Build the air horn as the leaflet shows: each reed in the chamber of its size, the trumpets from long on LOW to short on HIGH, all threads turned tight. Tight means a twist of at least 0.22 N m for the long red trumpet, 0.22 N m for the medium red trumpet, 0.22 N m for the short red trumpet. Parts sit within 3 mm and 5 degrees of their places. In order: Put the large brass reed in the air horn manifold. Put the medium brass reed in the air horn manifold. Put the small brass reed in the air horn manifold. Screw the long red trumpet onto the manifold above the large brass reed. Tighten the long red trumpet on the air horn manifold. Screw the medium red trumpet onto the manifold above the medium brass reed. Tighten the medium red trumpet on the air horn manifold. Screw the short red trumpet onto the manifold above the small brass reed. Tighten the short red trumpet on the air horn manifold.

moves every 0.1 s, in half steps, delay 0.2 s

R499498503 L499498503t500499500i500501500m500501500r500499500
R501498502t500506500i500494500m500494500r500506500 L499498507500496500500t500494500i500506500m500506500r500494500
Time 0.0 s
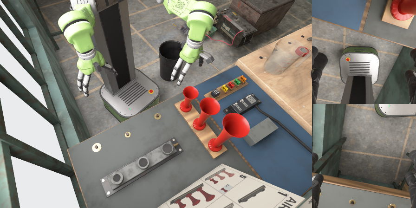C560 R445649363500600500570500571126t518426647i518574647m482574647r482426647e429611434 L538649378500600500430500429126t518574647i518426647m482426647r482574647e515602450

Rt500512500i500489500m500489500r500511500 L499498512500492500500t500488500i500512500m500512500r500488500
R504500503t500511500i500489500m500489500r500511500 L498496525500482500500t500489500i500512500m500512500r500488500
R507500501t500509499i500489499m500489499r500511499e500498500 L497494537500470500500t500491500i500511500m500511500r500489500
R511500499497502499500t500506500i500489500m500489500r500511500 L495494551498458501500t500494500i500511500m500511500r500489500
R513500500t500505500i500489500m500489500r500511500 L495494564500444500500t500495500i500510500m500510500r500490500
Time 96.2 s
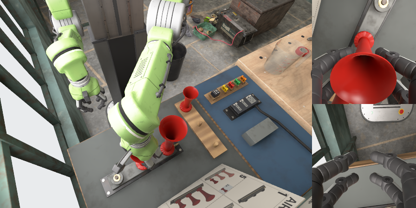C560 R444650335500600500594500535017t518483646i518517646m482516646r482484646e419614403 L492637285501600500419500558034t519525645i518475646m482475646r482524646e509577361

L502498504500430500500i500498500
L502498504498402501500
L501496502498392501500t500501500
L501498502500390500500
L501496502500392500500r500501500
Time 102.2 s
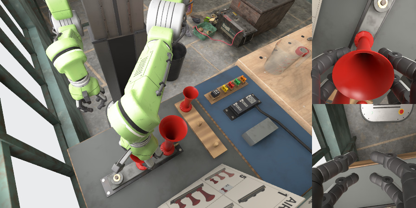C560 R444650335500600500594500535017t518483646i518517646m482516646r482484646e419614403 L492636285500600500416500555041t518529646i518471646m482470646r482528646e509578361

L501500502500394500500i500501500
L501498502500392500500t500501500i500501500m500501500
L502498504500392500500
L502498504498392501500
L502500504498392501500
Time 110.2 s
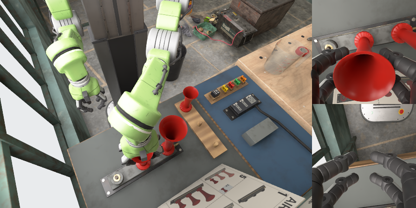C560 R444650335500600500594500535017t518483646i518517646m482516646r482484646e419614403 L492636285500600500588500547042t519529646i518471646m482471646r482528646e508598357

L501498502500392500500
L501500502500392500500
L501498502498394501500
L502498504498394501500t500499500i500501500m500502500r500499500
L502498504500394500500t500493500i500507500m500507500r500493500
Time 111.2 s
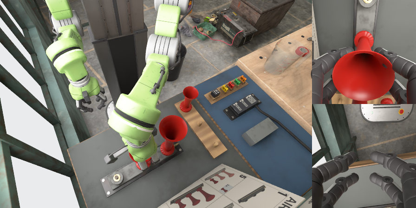C560 R444650335500600500594500535017t518483646i518517646m482516646r482484646e419614403 L492636285500600500444500583026t519521647i518479647m482478648r482520647e508601356

L501500502500570500500i500512495m500514494r500489495
L501498502500594500500m500513496
L500496504500604500500t499492497i500511496m500513496r500489496
L500496504500606500500t499491497i500513495m500514495r500487495
L499496503500606500500t499490496i500516494m500517494r500485494
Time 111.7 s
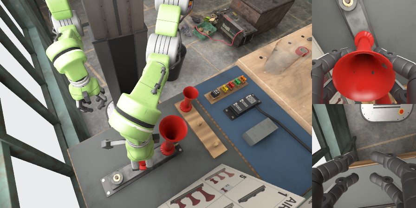C560 R444650335500600500594500535017t518483646i518517646m482516646r482484646e419614403 L492637285500600500508500600024t519520646i518480646m482479646r482519646e508600356

L499496503500606500500t500489496m500518493r500484494
L500496504500606500500
L500496504500606500500
L500496504500606500500
L500496504500606500500
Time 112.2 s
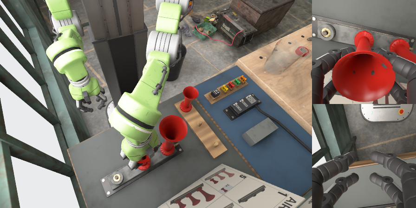C560 R444650335500600500594500535017t518483646i518517646m482516646r482484646e419614403 L492637285500600500587500549023t519520646i518480646m482480646r482519646e508599357

L500496504500606500500
L500496504500606500500
L500496504500606500500
L500496504500604500500
L500496504500604500500
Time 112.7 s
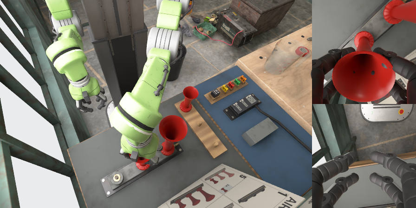C560 R444650335500600500594500535017t518483646i518517646m482516646r482484646e419614403 L492637285500600500590500455023t519520646i518480646m482480646r482519646e508596358

L500496504500604500500
L500496504499594498500
L500496504499578498500
L500496504500564500500
L502496504500552500500
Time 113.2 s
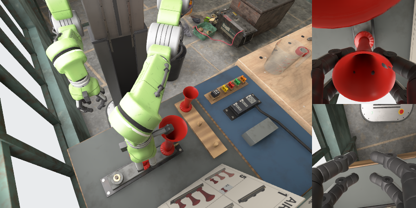C560 R444650335500600500594500535017t518483646i518517646m482516646r482484646e419614403 L492637285500600500524500403023t519520646i518480646m482481646r482519646e508593359

L502496504500540500500
L502494504500530500500
Li500516494m500515494
L502494504498506501500
hold
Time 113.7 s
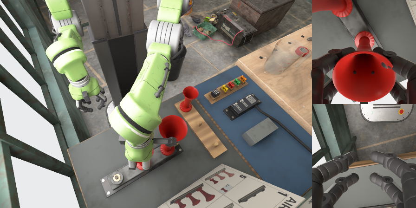C560 R444650335500600500594500535017t518483646i518517646m482516646r482484646e419614403 L492637285500600501492501400023t520519645i518480646m482481645r482519646e509591359

hold
L502494504499514498500
L502494504499526498500
L502494504500520500500
L502494504500510500500i501516494m501514495r501483493
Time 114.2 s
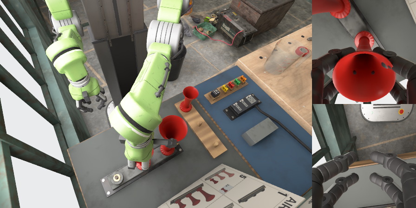C560 R444650335500600500594500535017t518483646i518517646m482516646r482484646e419614403 L492637285500600501484501401022t520518645i518480646m482482645r482519646e509591359

hold
hold
L502494504497502499500t499495498i500509497m500507497r500491497
L502494504497500499500t500499500i500501500m500500499r500499500
L502494504499498498500t500501500i500499500m500499500r500501500
L502494504500498500500t500501500i500498500m500499500r500501500
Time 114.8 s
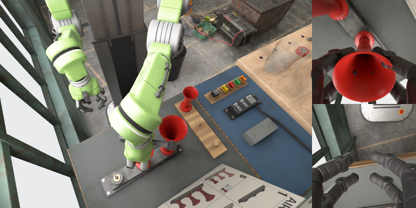C560 R444650335500600500594500535017t518483646i518517646m482516646r482484646e419614403 L492637285500600500483500401022t520519645i518480646m482482645r482520646e509591359

L502496504500496500500t500502500i500498500m500499500r500502500
L502496504500494500500t500502500i500498500m500498500r500502500
L502494504t499509500i500491500m500490500r500509500
L501490502t498517500i500486501m500482500r500516500
L499488503t498523500i500482500m500479500r500519500
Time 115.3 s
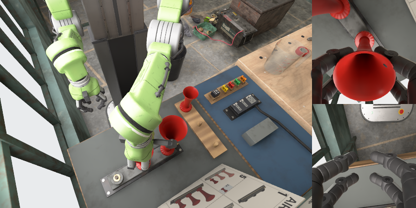C560 R444650335500600500594500535017t518483646i518517646m482516646r482484646e419614403 L492637285500600501487501401029t521523646i518477646m482478646r482523646e509591359

L500484504t499516500i500484500m500484500r500516500
L502478504
L502472504t500501500
L501466502
L502460504
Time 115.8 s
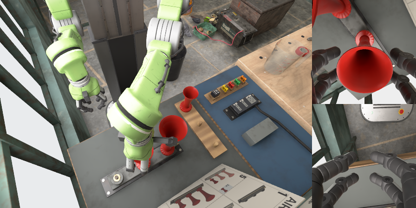C560 R444650335500600500594500535017t518483646i518517646m482516646r482484646e419614403 L492632285500600501487501401073t519545646i518456646m482456646r482544647e509588358

L501462506500492500500
L498466510500484500500
L498468525500484500500e500480518
L498466543
L502472565500510500500
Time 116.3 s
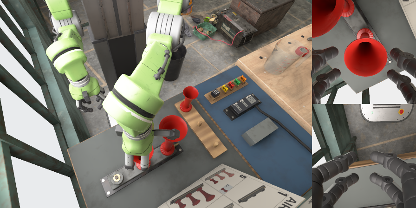C560 R444650335500600500594500535017t518483646i518517646m482516646r482484646e419614403 L492623287500600500494500400073t519545646i518455646m482456646r482545646e508583359

L506482583500526500500
L514490595502534499500
L522498598502536499500
L531508598494530501500
L540514594484520503500
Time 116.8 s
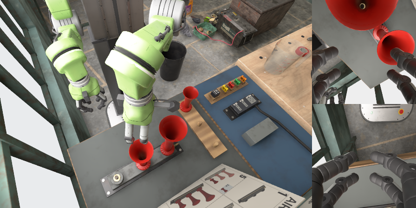C560 R444650336500600500594500535017t518483646i518517646m482516646r482484646e419613403 L493618306500600499478499402073t519545646i518455646m482456646r482545646e512582379

L551520591486500502500e532558606
L560524585494482501500e527548591
L563528572503464501500
L564528561512448501500
L563530550518438500500
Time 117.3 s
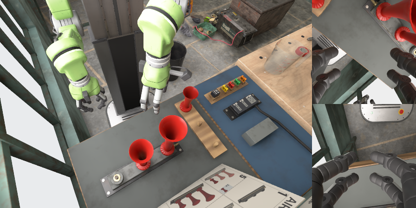C560 R444650336500600500594500535017t518483646i518517646m482516646r482484646e419614403 L505622329498599488477488404073t519545646i518455646m482456646r482545646e520595406

L564530543518432500500t500497500i500503500m500503500r500498500
L562530537513428500500t500495500i500505500m500505500r500495500
L560530534509424500500
L556530531504420498500i500504500m500504500r500496500
L554532530502420499500t500493499i500510499m500511499r500490499e496514524
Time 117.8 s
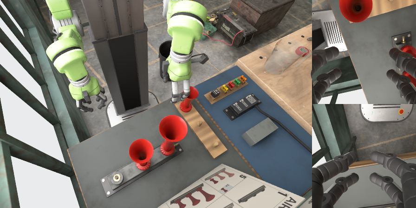C560 R444650335500600500594500535017t518483646i518517646m482516646r482484646e419614403 L522630341499600499536499407067t519541646i518458646m482458646r482542646e521596414

L547530524502422499500t500499500i500501500m500501500r500499500e495508522
Re500498500 L539528517502426499500m500498501e495512513
Re500496500 L532524512501434497500i500496501m500495501e495518509
Re500496500 L524520509499442498500e496514506
L517516508499454498500
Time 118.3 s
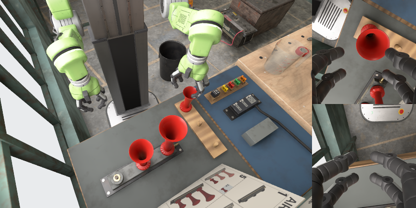C560 R444650336500600500594500535017t518483646i518517646m482516646r482484646e419614403 L534638347499600500588501453060t519538646i518462646m482462646r482538646e519601418

L511514506500464500500
L508510503500474500500
L505506502500484500500
hold
L500502500500498500500
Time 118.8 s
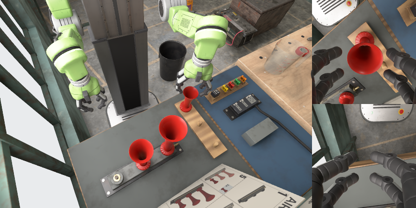C560 R444650336500600500594500535017t518483646i518517646m482516646r482484646e419613403 L538642349500600500599500486062t519539646i518460647m482461647r482539646e519604419

L498500501
hold
hold
L500504500
L501508497
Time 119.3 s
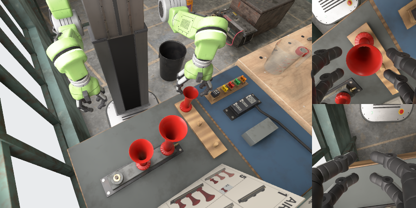C560 R444650336500600500594500535017t518483646i518517646m482516646r482484646e419614403 L538642349500600500599500488062t519539646i518460647m482461647r482539646e519604419

L500516496e500502500
Re500498500 L498526496t500498500i500502500m500502500r500498500e499504503
Re500496500 L497532499t500492500i500508500m500508500r500492500e498510505
L500534500t500488500i500512500m500512500r500488500
L501530502t500488500i500512500m500512500r500488500
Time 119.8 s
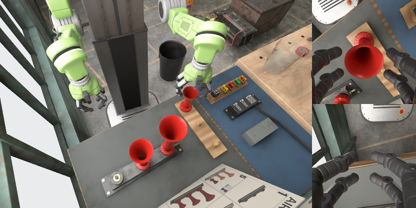C560 R444650336500600500594500535017t518483646i518517646m482516646r482484646e419613403 L538646348500600500599500488061t519538646i518461647m482461647r482539646e519605419

L501522502t500489500i500512500m500512500r500488500
L500516500t500489500i500513500m500512500r500488500
L500510500t500489500i500513500m500512500r500488500
Lt500489500i500512500m500512500r500488500
Lt500497499i500506498m500506498r500495498
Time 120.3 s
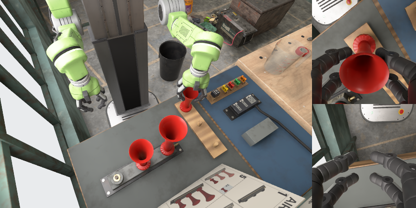C560 R444650336500600500594500535017t518483646i518517646m482516646r482484646e419613403 L538653348499600500599501488024t519520646i518479647m482479647r482521647e519608420

Lt500493497i500512494m500513494r500489495
Lt500488493i500520489m500521489r500482490
L500494500t500486494i500521490m500522490r500480491
L500486500i500519491m500520491
L500472500t499489496
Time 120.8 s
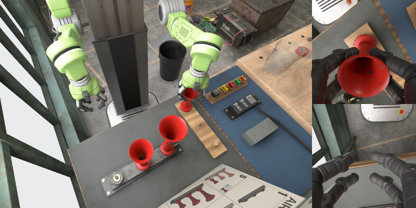C560 R444650336500600500594500535017t518483646i518517646m482516646r482484646e419613403 L538653348499600500599501488011t519514645i518486645m482485645r482515645e519608420

L500462500
L495458498502494499500
L487460495502486499500
L471464485500480500500
L455468475500474500500e507480481
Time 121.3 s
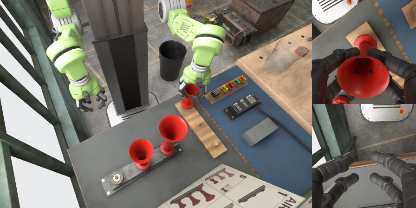C560 R444650336500600500594500535017t518483646i518517646m482516646r482484646e419613403 L537645347500600500600500491010t519513645i518486645m482485645r482514645e519604418

Re502504499 L437474465500468500500e508474474
L423482459500462500500e504478467
L414488454499460503500e500486458
L413490450499460503500e497492451
L412496449498460501500e490496445
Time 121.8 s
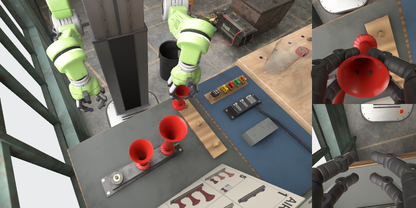C560 R444650336500600500594500535017t518483646i518517646m482516646r482484646e419613403 L522638339501600500598499520010t519513645i518486645m482485645r482514645e521599411

L414500448498458501500e484496441
L415502447499456503500e479492441
L415502445499456503500e473496438
L418502443498456501500e469502433
L422504442496454502500
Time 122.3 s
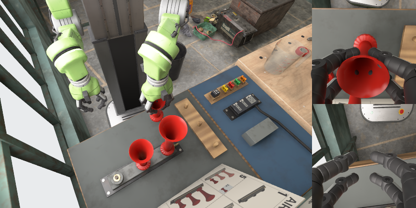C560 R444650335500600500594500535017t518483646i518517646m482516646r482484646e419613403 L499638325501600501583499555010t519513645i518486645m482485645r482514645e516597394

L426504437496450502500
L432504435497448504500
L440504433497448504500
L450502435496448502500
L462500438498450501500
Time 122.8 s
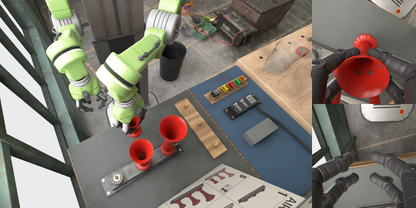C560 R444650335500600500594500535017t518483646i518517646m482516646r482484646e419614403 L479639308501600501551499586010t519513645i518486645m482485645r482514645e505597375

L475500441498454501500
L489498448496460502500
L498496454496466502500
L505496464496472502500
L507496472496478502500
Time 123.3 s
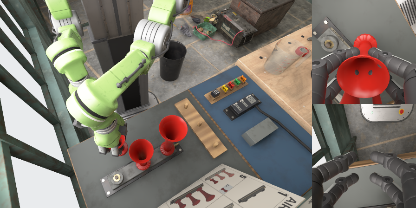C560 R444650335500600500594500535017t518483646i518517646m482516646r482484646e419614403 L471640293501600501512499599010t519513645i518486645m482485645r482514645e499594361

L505496482498486501500
L506496489498492501500
hold
L503498501498498501500
L501498502
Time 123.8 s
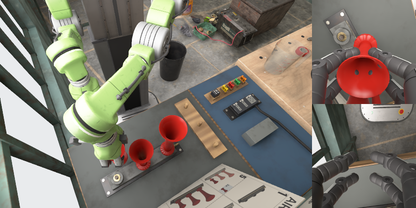C560 R444650335500600500594500535017t518483646i518517646m482516646r482484646e419614403 L472640286501600500497500600010t519513645i518486645m482485645r482514645e499592357

hold
hold
L500498500496500502500
L499498494494500501500
L497500484491500500500t499489495i500518492
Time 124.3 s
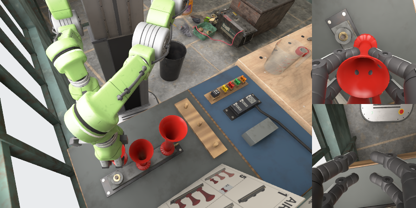C560 R444650335500600500594500535017t518483646i518517646m482516646r482484646e419614403 L472639286500600499496501600010t519513645i518486645m482485645r482514645e499593357

L494500474489500501500
L495502469489500501500
L495502467491500500500
L494504472492500502500
L495508480490500502500
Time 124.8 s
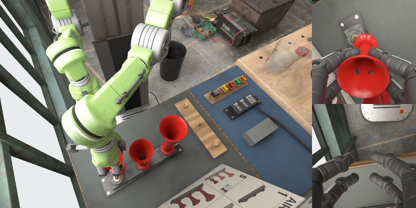C560 R444650335500600500594500535017t518483646i518517646m482516646r482484646e419614403 L471640278500600491496509600010t519513645i518486645m482485645r482514645e498592355

L499516494
L501518502
L502516504
L501510502
L502504499
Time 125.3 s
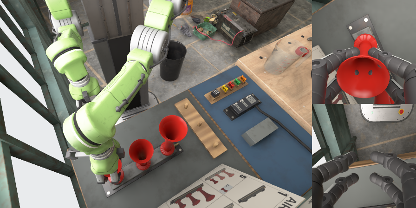C560 R444650335500600500594500535017t518483646i518517646m482516646r482484646e419614403 L470644275499599487496513599010t519513645i518486645m482485645r482514645e498594354

L501502497
L500502496
L498500492502500499500
L498498490505500497500
L497498488510500498500
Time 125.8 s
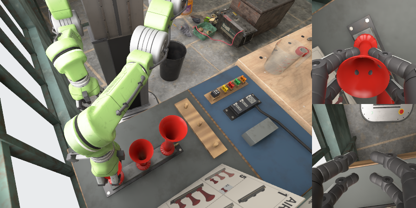C560 R444650335500600500594500535017t518483646i518517646m482516646r482484646e419614403 L470646274500599488496512599010t519513645i518486645m482485645r482514645e498592353

L498500490511500499500
L499500494511500499500
L503500501509500500500
L502498504506500504500
L502498504504500503500
